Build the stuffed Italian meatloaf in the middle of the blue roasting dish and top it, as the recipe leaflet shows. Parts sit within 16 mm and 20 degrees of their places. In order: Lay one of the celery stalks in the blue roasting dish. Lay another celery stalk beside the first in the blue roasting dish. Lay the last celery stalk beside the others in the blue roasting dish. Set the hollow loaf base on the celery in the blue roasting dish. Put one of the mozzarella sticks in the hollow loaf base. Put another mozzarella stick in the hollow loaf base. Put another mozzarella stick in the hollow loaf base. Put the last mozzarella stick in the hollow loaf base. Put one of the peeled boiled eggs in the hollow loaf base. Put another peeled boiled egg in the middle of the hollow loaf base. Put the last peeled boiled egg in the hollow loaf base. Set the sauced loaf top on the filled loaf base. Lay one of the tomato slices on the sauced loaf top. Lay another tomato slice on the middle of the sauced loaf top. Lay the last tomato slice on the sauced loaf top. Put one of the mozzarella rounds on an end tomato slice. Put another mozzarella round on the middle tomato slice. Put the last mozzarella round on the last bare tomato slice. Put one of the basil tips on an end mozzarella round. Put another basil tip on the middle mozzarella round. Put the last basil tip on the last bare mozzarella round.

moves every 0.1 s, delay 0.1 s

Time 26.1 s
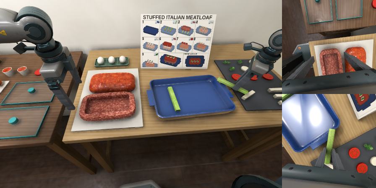C550 R624628371492600505557500582023e661552288 L437607341500600500489500599128e365527297 E491549

hold
R500491498
hold
hold
hold
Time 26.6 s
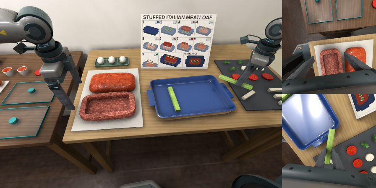C550 R624621371500600500557500582023e658548293 L437607340500600500489500599128e365527297 E491549

hold
hold
R499499499
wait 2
R488494496500507500500
R474490493500514500500
R455492489500521500500
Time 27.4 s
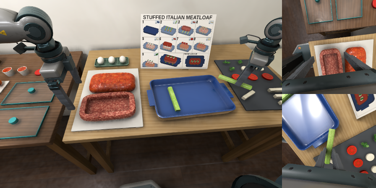C550 R623621371500600500559500580023e658548293 L437607340500600500489500599128e365527297 E491549

R440498485500524500500
R431506483500526500500e486494525
R427510482500527500500e483492529
R426512482500527501500
R426513482500527501500
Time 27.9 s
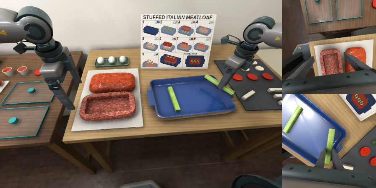C550 R599622366501600501583499556023e655545300 L437607341500600500489500599128e365527297 E491549

R427515481500527501500
R428518482500527501500
R434523483500526501500e466499542
R443527485500523501500
R462525489500516501500
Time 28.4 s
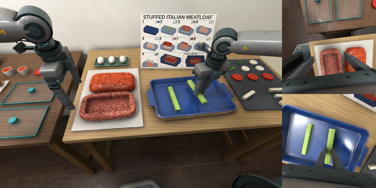C550 R571629359501600501597499523023e644544315 L437607340500600500489500599128e365527297 E491549

R479520494500509501500
R492512497
hold
hold
hold
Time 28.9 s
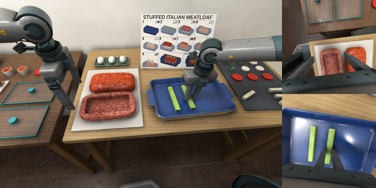C550 R564636357500600500599500512023e638546322 L437607340500600500489500599128e365527297 E491549

R500499499
hold
hold
hold
R501499499
hold
hold
R501499499
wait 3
R500499499500500500511
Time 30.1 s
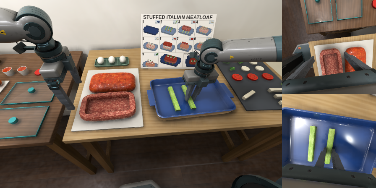C550 R565636357500600500599500512023e639546321 L437607340500600500489500599128e365527297 E491549

hold
hold
hold
R499495499
R499488499
R505477500
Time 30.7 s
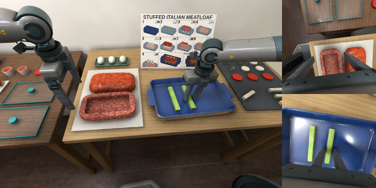C550 R565636357500600500599500512034e639546321 L437607340500600500489500599128e365527297 E491549

R516466500500501500500
R532464502500502500504
R549470503
R562480505500502500500e532500459
R570489506500503500500e532503456
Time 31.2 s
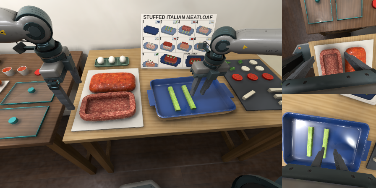C550 R573625358500600500599500511038e645543314 L437607340500600500489500599128e365527297 E491549

R573494506
R573498506500503499500
R573499505500503499500
R573499506500503499500
R573499506500503499500
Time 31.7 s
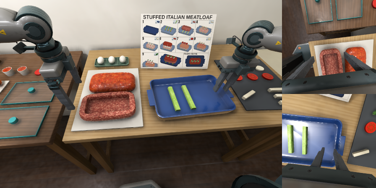C550 R601622361499600500600501508038e656546297 L437607341500600500489500599128e365527297 E491549

R573500506500503499500
R573500506
R573500506501503499500
R573500505
R573499505501503499500e503501489
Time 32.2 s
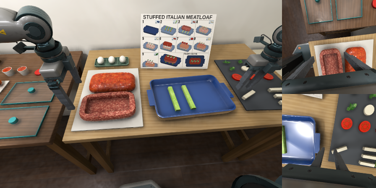C550 R630623364499600500600501504038e662551285 L437607341500600500489500599128e365527297 E491549

R572499506500503499500
R572499506500503499500
R572500506500503499500
R573499506501503499500
R573499506501503499500
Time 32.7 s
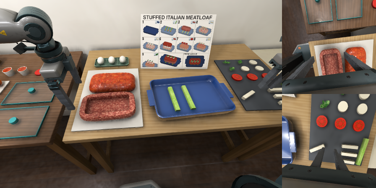C550 R659624367499600500600501500038e663552282 L437607341500600500489500599128e365527297 E491549

R573500506
R571502507501503498500
R570506507
R562510506500503498500e480498541
R548515505
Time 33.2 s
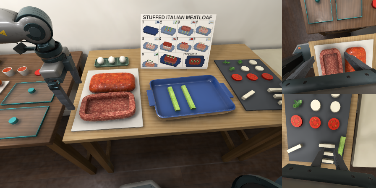C550 R687625370498600500600502496038e660551289 L437607341500600500489500599128e365527297 E491549

R532515503
R517510502
hold
hold
hold
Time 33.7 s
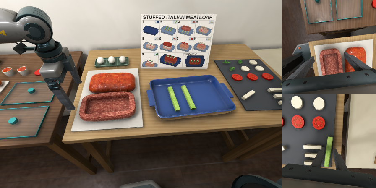C550 R701630371499600500600501494038e655552299 L437607340500600500489500599128e365527297 E491549

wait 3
R498498499
hold
hold
R498498499
hold
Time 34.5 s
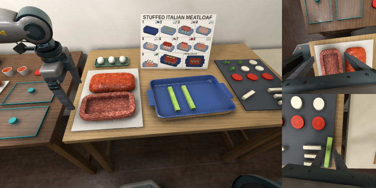C550 R701630371500600500600500494038e655552299 L437607340500600500489500599128e365527297 E491549

hold
R498504498
R497509498
R497513498
R498512498
R498508498
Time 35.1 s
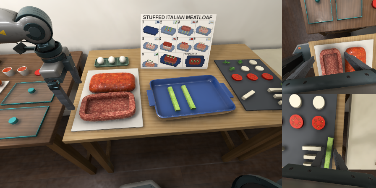C550 R700633371500600500600500494038e655553299 L437607340500600500489500599128e365527297 E491549

hold
R499500499
R499499499501500500493
hold
hold
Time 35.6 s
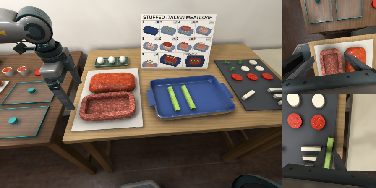C550 R700635371500600500600500494031e655554299 L437607340500600500489500599128e365527297 E491549

hold
hold
R499498498500500500493
hold
hold
hold
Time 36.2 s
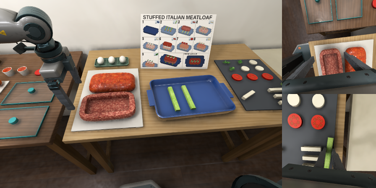C550 R700635371500600501600500494024e655554299 L437607340500600500489500599128e365527297 E491549

R499499499500500500497
hold
R498490499
R498475499
R499469498
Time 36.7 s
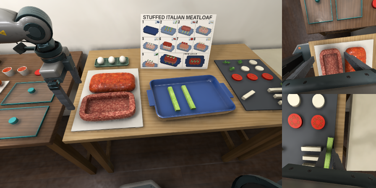C550 R700634371500600500600500494023e655554299 L437607340500600500489500599128e365527297 E491549

R499474498
hold
hold
hold
hold
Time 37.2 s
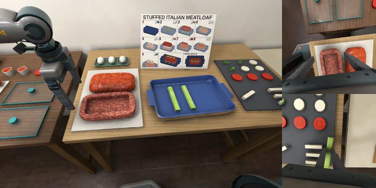C550 R700627371500600501600500494023e656551298 L437607341500600500489500599128e365527297 E491549

R489490498500499500500
R477482498
R457480497500498500500
R441483497500498500500
R430489497500497500500
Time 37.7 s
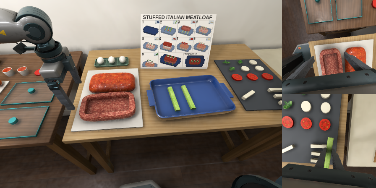C550 R693623371500600500600500496023e658550293 L437607340500600500489500599128e365527297 E491549

R425494497500497500500
R423498497500497500500
R422499497500497501500
R422500497500497501500
R422500496499497501500e497496505
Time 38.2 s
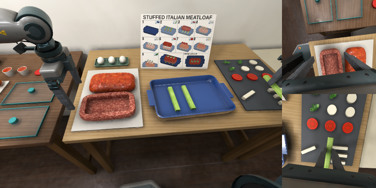C550 R664622370501600501600499500023e662551284 L437607341500600500489500599128e365527297 E491549

R422500497499497501500e495494512
R421500497499497501500e493492516
R422501497500497502500e491493521
R422501497500496501500e489492524
R422501497500496501500e487490527
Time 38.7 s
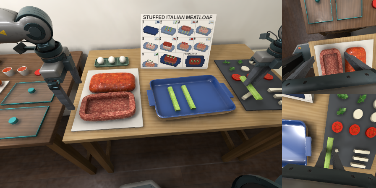C550 R634622370501600501600499504023e661549288 L437607341500600500489500599128e365527297 E491549

R422501497
R422501497499497501500
R423502496499497501500
R423506497500497501500
R426511497500497501500
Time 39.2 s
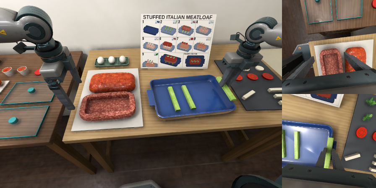C550 R603623369501600500600499509023e655545300 L437607341500600500489500599128e365527297 E491549

R436522497500497501500e473498539
R449531497
R468532497
R484524498
R495514499
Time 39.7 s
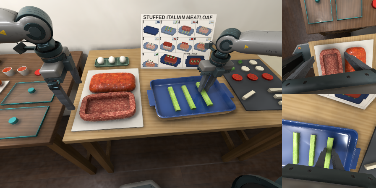C550 R582633368501600500599499511023e645545314 L437607340500600500489500599128e365527297 E491549

hold
R499501499
hold
hold
R500499499500500500511
hold
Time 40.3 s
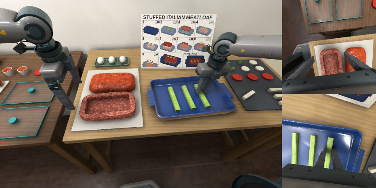C550 R581636368500600500599500512023e644547315 L437607340500600500489500599128e365527297 E491549

hold
hold
R499494499 L499500499
R499487499 L499502499
R494478497500496500500 L499503499
R484473495500491500500 L498505499
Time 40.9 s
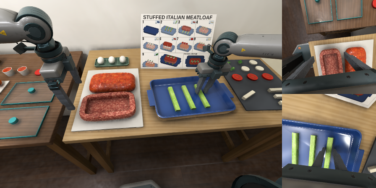C550 R581635368500600500599500512034e644546315 L437607340500600500489500599128e365527297 E491549

R471472492500484500540 L498506499
R459476490500479500540e479485521 L498507499
R451482488500475500540 L498508499
R446487486500474499540 L498508499
R444490486500473500540 L498508499
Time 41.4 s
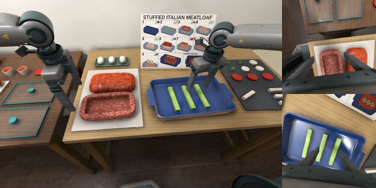C550 R570625366500600500595500532082e640541319 L437610341500600500489500599128e365529297 E491549

R443491485500473500517 L498508500
R442492485500473500500e462491531 L498508500
R442493485500473500500e458489531 L498508499
R442494485500473500500 L498508499
R442494485500473501500 L498508499
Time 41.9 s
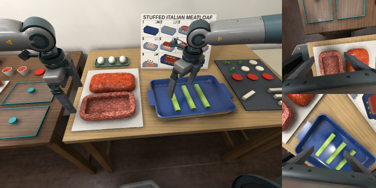C550 R548622361501600501577499564128e626537331 L436613341500600500489500599128e364531297 E491549

R441494485500473501500 L498508499
R441493485500474501500 L499508499
R442494485500474500500e447495525 L499508499
R442494485500474500500e446495523 L499508499
R442495485500473500500e445497521 L499508499
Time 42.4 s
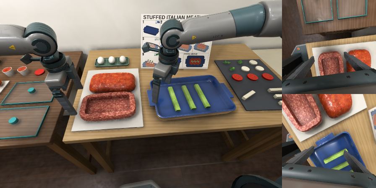C550 R525620355500600501548499587128e607535342 L435617341500600500489500599128e364533297 E491549

R442496486500473501500e444497518 L499508499
R445498486500473501500e446502516 L499509499
R450501487500473501500e451504513 L499508500
R459506489500475500500e459509511 L499507500
R470512492500477500500e468511508 L499506500500501500500
